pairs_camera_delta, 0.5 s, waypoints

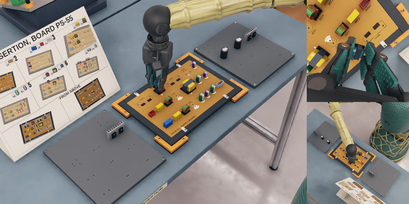R 12 -69 1463, -1 69 72, -95 -23 21, 21. Camera 1102, 0 -69 -72

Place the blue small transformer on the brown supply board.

position x=+87 y=-65 z=+74 rotation rx=+0.0 ry=+16.2 rz=+16.7 grip=-21
